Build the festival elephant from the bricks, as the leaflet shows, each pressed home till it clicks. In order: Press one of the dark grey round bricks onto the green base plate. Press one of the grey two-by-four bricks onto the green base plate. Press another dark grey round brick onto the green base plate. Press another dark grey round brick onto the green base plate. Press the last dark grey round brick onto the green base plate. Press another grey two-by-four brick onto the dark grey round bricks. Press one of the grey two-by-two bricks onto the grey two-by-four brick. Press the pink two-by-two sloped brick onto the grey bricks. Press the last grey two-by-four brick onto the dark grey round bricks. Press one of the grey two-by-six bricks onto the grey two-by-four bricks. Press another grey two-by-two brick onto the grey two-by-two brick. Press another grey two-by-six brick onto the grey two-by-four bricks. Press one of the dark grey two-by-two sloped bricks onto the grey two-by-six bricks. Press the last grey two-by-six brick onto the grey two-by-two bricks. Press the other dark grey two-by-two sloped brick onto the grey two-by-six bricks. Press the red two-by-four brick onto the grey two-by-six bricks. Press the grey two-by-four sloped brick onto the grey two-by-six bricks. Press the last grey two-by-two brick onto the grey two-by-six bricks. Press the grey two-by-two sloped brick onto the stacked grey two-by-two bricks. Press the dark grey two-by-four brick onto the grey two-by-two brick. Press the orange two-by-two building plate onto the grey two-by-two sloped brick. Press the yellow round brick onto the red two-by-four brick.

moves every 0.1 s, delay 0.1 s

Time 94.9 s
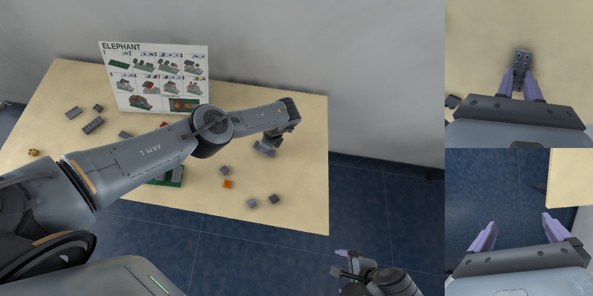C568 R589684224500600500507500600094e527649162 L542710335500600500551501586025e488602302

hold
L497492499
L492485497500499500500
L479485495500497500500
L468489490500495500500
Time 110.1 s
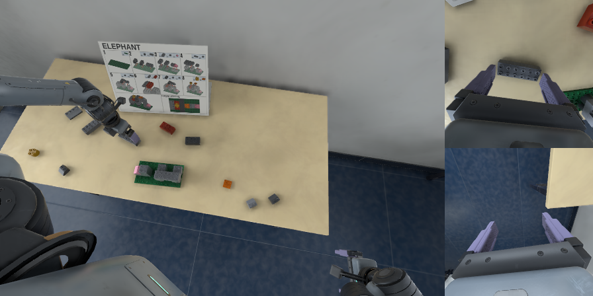C568 R589684224500600500507500600094e527649162 L394707348500600500589500455094e370576311

hold
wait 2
L500503499
L500505499500501500500
L500506499
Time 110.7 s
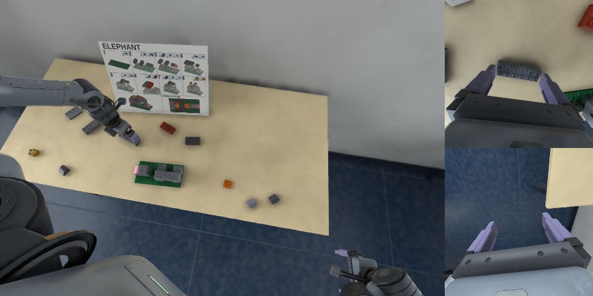C568 R589684224500600500507500600094e527649162 L394708347500600500589500454094e370577311

L499505500
L499504500
hold
hold
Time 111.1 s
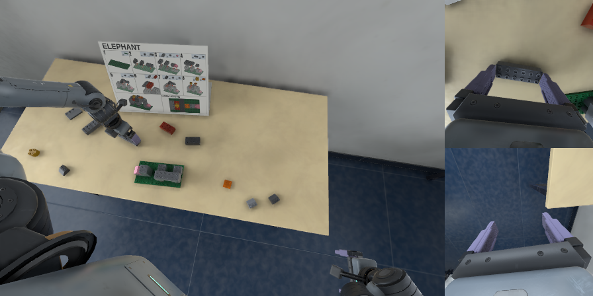C568 R589684224500600500507500600094e527649162 L394710347500600500589500454094e371578312

L500501500500500500460
L500501500500500500460
L500500500500500500460
hold
L500500500500500500490
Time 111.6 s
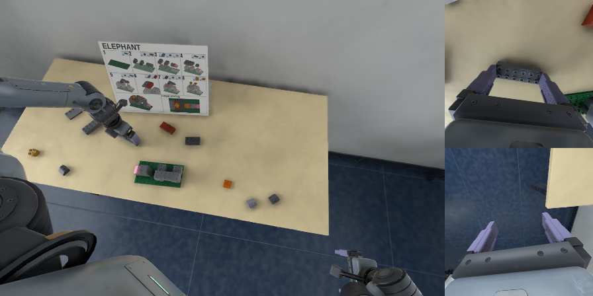C568 R589684224500600500507500600094e527649162 L394710347500600500589500454089e371578312

L500500500500500500490
L500500500500500500490
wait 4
L502491498500499500500
L507481495500498500500
L517476488500495500500
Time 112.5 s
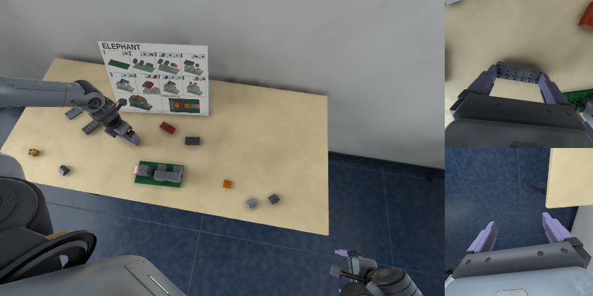C568 R589684224500600500507500600094e526649162 L395706346500600500589500455089e369576310

L529476479499493500500
L537476473499492500500
L541476470500491500500
L542479469500491500500
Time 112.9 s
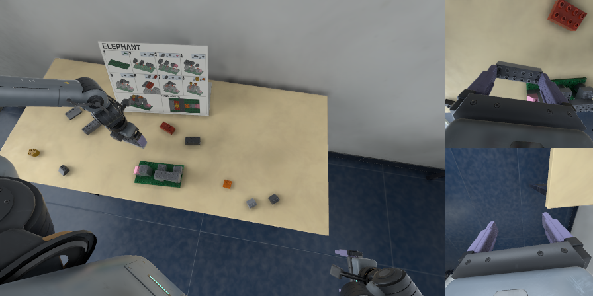C568 R589684224500600500507500600094e527649162 L413694333500600500595500468089e366572307

L542483469499491500500
L544490468499491500500
L545496467500491500500
L543500468500491500500
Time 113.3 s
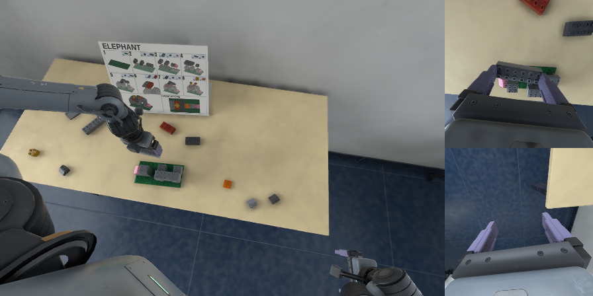C568 R589684224500600500507500600094e527649162 L432690319500600500598500482089e371576312

L540502471500492500500e527518520
L530507479500494500500e525514518
L518511487499496500500e518512511
L507512494e510509505
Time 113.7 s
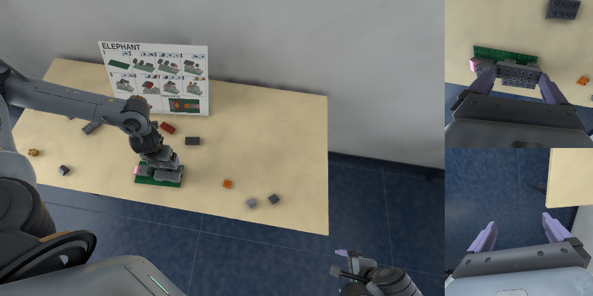C568 R589684224500600500507500600094e526649162 L444693311500600499599500490089e381583319

L501511498
L500507501
L500504501
hold
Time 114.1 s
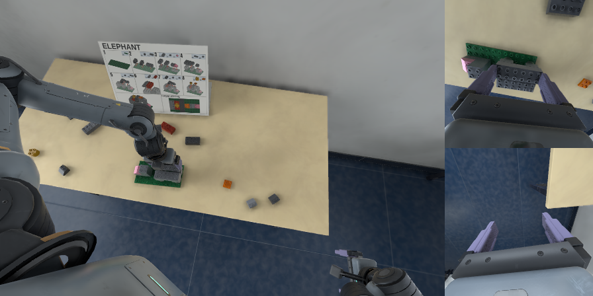C568 R589684224500600500507500600094e527649162 L444696311500600499599500490089e383584320

L499501499
hold
hold
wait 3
L500501498
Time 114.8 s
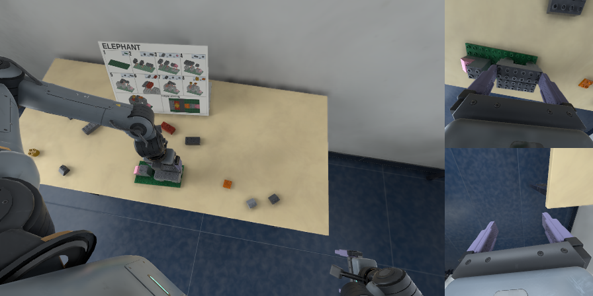C568 R589684224500600500507500600094e527649162 L444696311500600499599500490089e383584320

L500502496501500500500
L500503497
hold
L500502501
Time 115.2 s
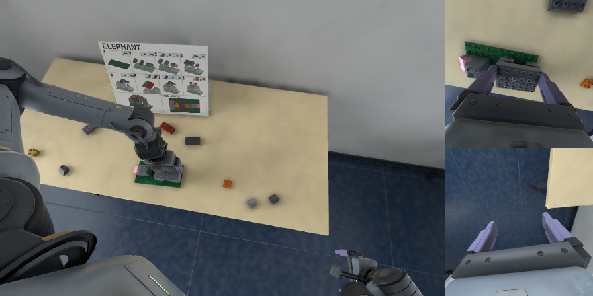C568 R589684224500600500507500600094e527649162 L444697310500600500599500490089e383585320

L501503500
L500503500
L500503500
hold
hold
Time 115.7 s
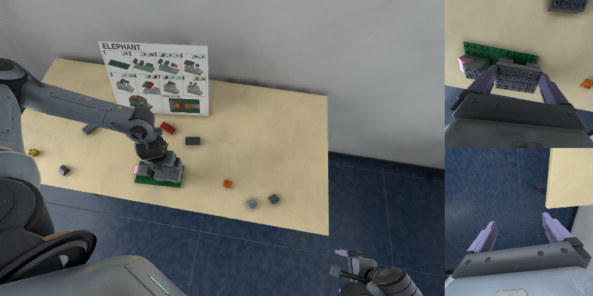C568 R589684224500600500507500600094e526649162 L444698310500600500599500490089e383585320

L500505500
L500507500
L500509500
L499510499
hold
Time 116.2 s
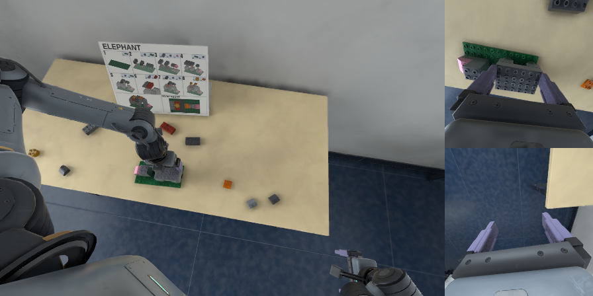C568 R589684224500600500507500600094e527649162 L444699310500600500599500490089e383586320

hold
L500504500
L500500500500499500510
hold
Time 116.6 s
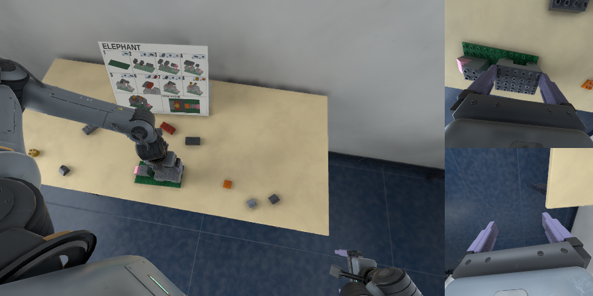C568 R589684224500600500507500600094e526649162 L444699310500600500600500490089e383586320

L500499500500500500500
hold
hold
L500500500
hold
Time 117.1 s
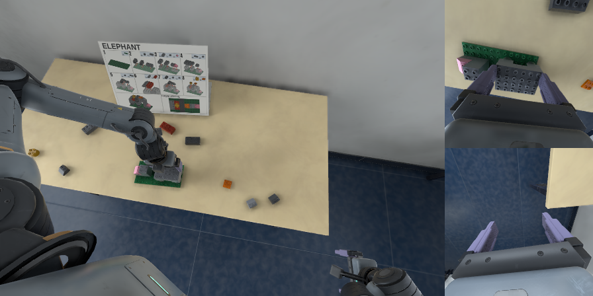C568 R589684224500600500507500600094e527649162 L444699310500600500600500490094e383586320

hold
L501499500
L503493500500499500500
L508487498500498500500
L521489494500496500500
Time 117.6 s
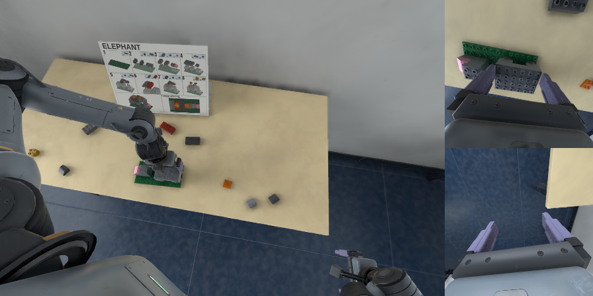C568 R589684224500600500507500600094e527649162 L445697310500600500600500491094e384585320

L536494490500494500500
L548498487500492500500
L552500486500491500460e554520517
L553502486500491501460
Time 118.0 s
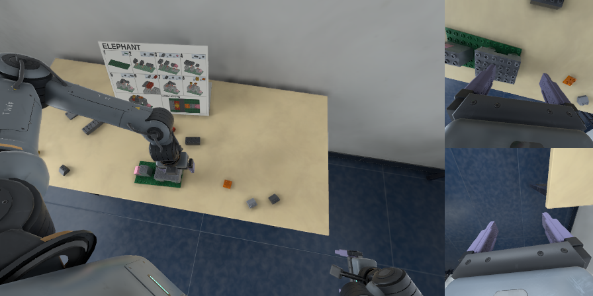C568 R589684224500600500507500600094e527649162 L462694305500600500600500502094e401593327

L553503486500491501460
L553504485500491500460
L553505485500491500471
L552506485500491500500e555512496
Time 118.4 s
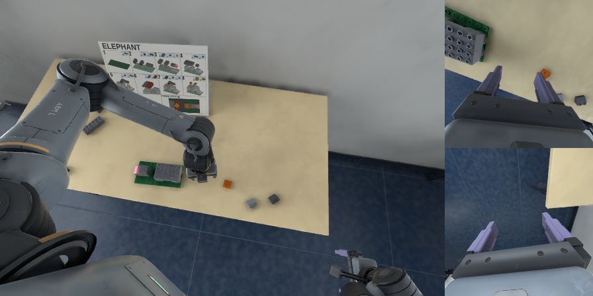C568 R589684224500600500507500600094e527649162 L488696298499600500598501517048e427602329

L553505485500491499500e558503495
L553505486500491500500e556501492
L552505486500492500500e552506485
L553505486500492500500e548508480
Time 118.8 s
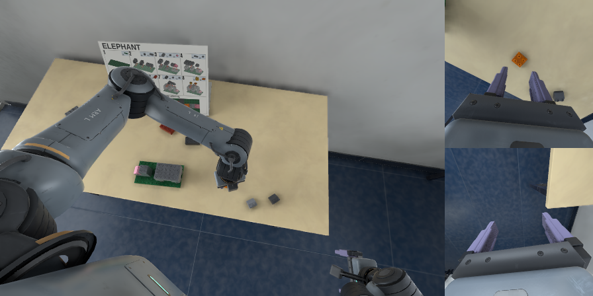C568 R589684224500600500507500600094e527649162 L509698293500600500596500529047e452604325

L552506485500491500500e547507477
L553506485500491499500
L552505486500491499500
L547505487500492500500
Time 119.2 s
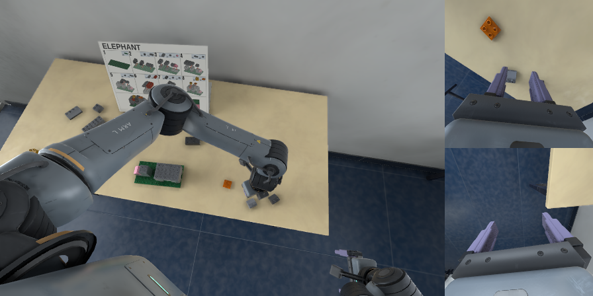C568 R589684224500600500507500600094e527649162 L532701286500600499591500542047e473606313

L540507489501493500500
L526510493501495499500
L513511497
L504510500500499500500
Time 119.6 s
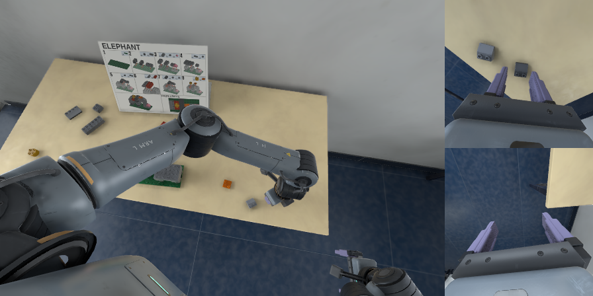C568 R589684224500600500507500600094e526649162 L547705282500600500587500550047e484608303

L501507501
hold
L500501500
hold
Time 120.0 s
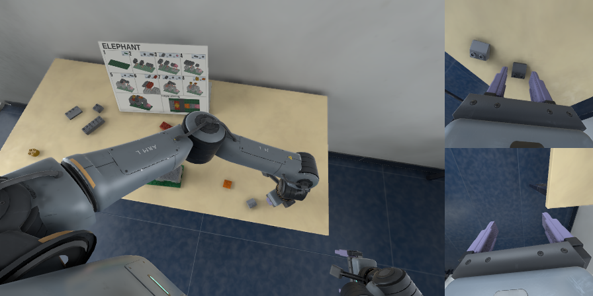C568 R589684224500600500507500600094e527649162 L548707282500600500586500550047e484608301

hold
L500505500500498500500
L500510500500497500500
L499513500500497500500
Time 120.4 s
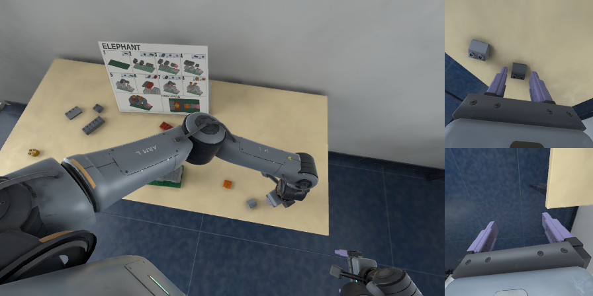C568 R589684224500600500507500600094e527649162 L548709282500600500585500552047e484609300

L499513500500498500460
L500509500500499500460
L501503500500500500460
L500501500500500500460
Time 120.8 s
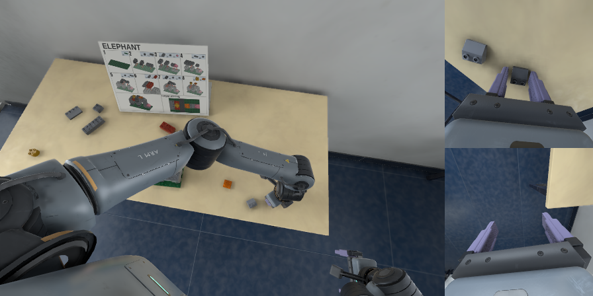C568 R589684224500600500507500600094e527649162 L548713282500600500584500554031e485611299

L500500500500500500469
hold
hold
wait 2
L497491501500501500500
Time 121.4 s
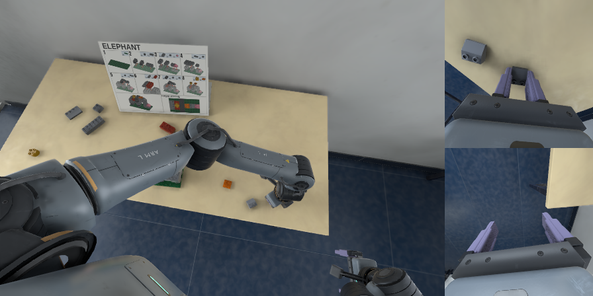C568 R589684224500600500507500600094e527649162 L548713282500600500584500554031e485611299

L492483502500502500500
L477482508500505500500
L461484512500507500500
L450487516500509500500e458492538
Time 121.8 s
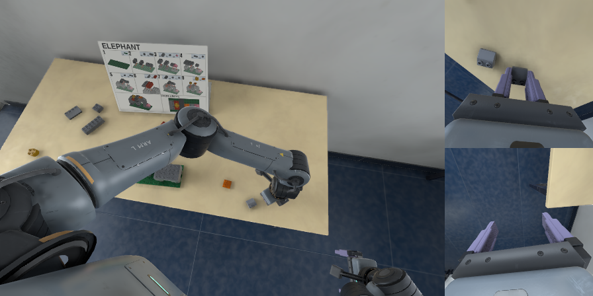C568 R589684224500600500507500600094e526649162 L538706285500600500588500548031e475609310

L445489516500509500500
L445490516499509500500
L444491516499510501500
L444492516500510501500
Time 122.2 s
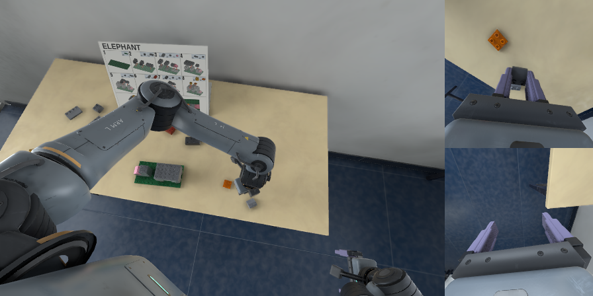C568 R589684224500600500507500600094e526649162 L514701292500600500594500535031e453605324

L444492516500509500500
L444491517500509500500
L444491517500509501500e446482511
L445492517500509501500e445481507
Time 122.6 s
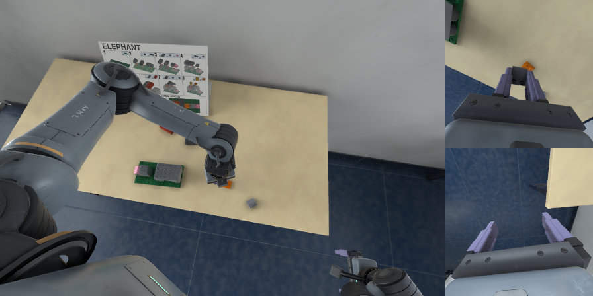C568 R589684224500600500507500600094e526649162 L486697300500600500598500519031e428599330

L445492517500510500500e442480502
L444492516500510500500e439478497
L444491517500509500500
L445493517499509500500
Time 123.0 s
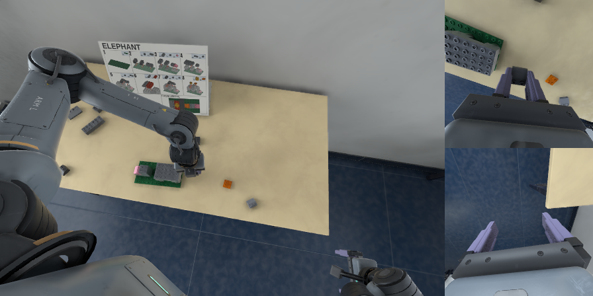C568 R589684224500600501507500600094e526649162 L464693307500600500600500506031e402589328

L445494516499509500500
L448495515500509500500
L454497514501508500500
L468502509500506500500
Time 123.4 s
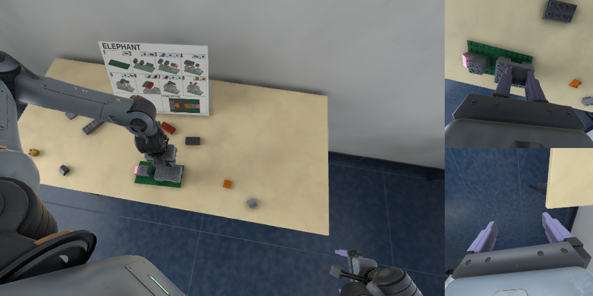C568 R589684224500600500507500600094e527649162 L441691313500600500600500493031e379580318

L482508505
L493509503500501501500
L499507501
L500504500
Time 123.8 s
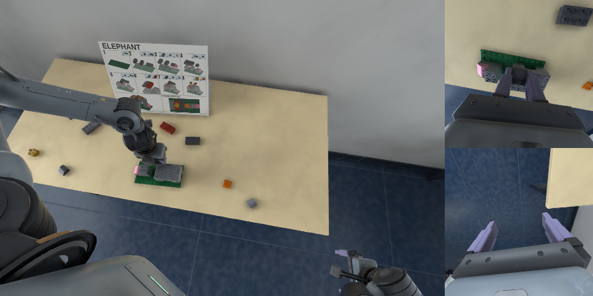C568 R589684224500600500507500600094e527649162 L436694315500600500600500490031e377579317

L500502500
L500501500
L500501500
L500501500
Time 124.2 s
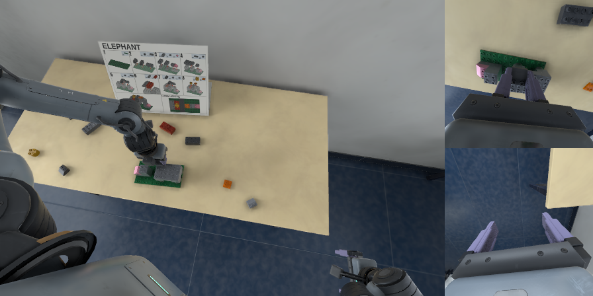C568 R589684224500600500507500600094e527649162 L436695315500600500600500490031e377579317

hold
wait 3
L501501500
L501503499
L500504499
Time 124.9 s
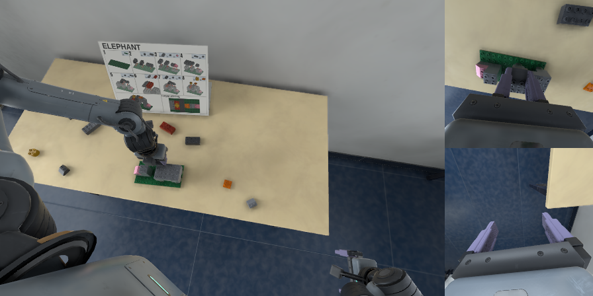C568 R589684224500600500507500600094e527649162 L436696314500600500600500490031e377580317

L500503500
L500503500
L500504500
L500506500
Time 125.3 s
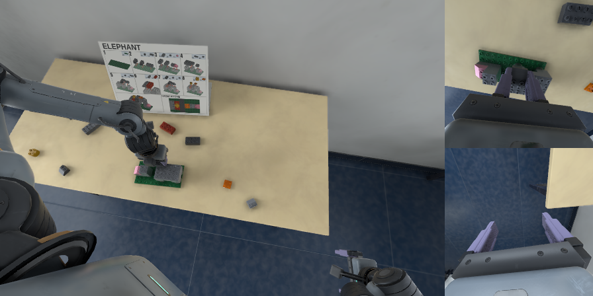C568 R589684224500600500507500600094e527649162 L436696314500600499600500490031e378580317

L500507500
L500508500
L500507500501500500500
hold
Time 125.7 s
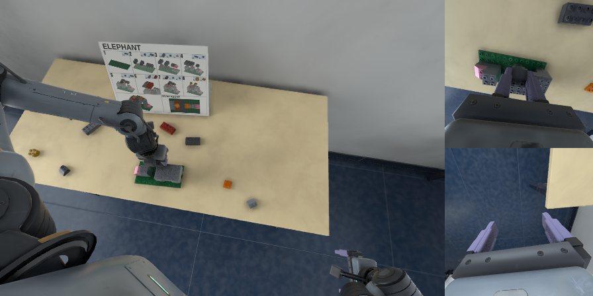C568 R589684224500600500507500600094e527649162 L436697315500600500600500490031e378580317

hold
L500508500
hold
L500508499
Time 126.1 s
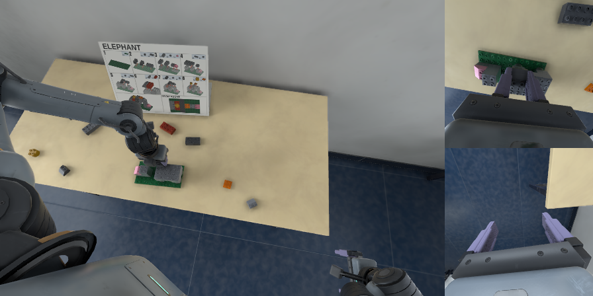C568 R589684224500600500507500600094e527649162 L436697315500600500600500490031e378580317

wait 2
L499505499
L499502499
L499500499
hold
